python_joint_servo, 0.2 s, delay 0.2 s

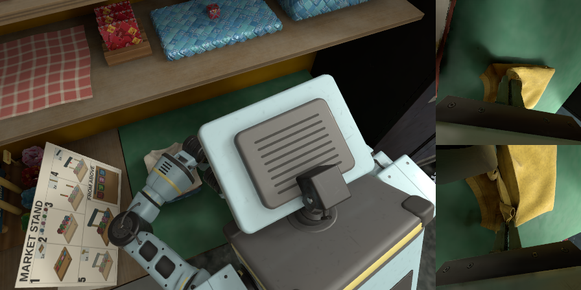R joints 127 -2 -107 102 99 -98 101, 368 -10 52, 0 -44 -90, 1 -90 44, 5. L joints 104 26 -80 100 -96 70 73, 493 -7 52, 0 -44 -90, 1 -90 44, 4. Torso joints 367. Base. Camera 74 239 980, 45 -25 -86, -54 -84 -4
right.servo_j([2.221, -0.039, -1.863, 1.780, 1.732, -1.706, 1.769])
right.gripper.move(0.005)
left.servo_j([1.819, 0.447, -1.402, 1.750, -1.672, 1.223, 1.269])
left.gripper.move(0.004)
torso.move(0.367)
base.move(0.000, 0.000, 0.000)

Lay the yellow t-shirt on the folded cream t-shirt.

right.servo_j([2.214, -0.068, -1.890, 1.753, 1.726, -1.689, 1.760])
right.gripper.move(0.000)
left.servo_j([1.797, 0.463, -1.406, 1.751, -1.682, 1.203, 1.251])
left.gripper.move(0.000)
torso.move(0.366)
